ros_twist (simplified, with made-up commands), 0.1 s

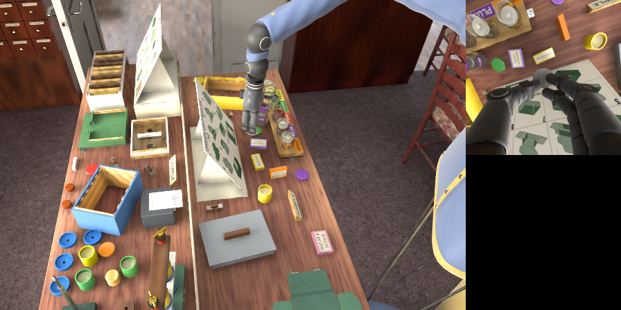R 736 -324 975, 4 2 -100, -15 99 1, 4, tips 0 -15 176, 15 13 178, -15 8 177. Base. Camera 380 728 1956, 26 -65 -72, -93 -38 0

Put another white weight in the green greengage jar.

twist: {linear: {x: 0.023, y: -0.230, z: -0.029}, angular: {x: 0.00, y: 0.00, z: 0.00}}
gripper: {position: 0.000}
thumb: {thumb_x: 0.000, thumb_y: 0.000, thumb_z: 0.000}
index: {index_x: 0.000, index_y: 0.000, index_z: 0.000}
middle: {middle_x: 0.000, middle_y: 0.000, middle_z: 0.000}
cmd_vel: {linear: {x: 0.000, y: 0.000}, angular: {z: 0.00}}
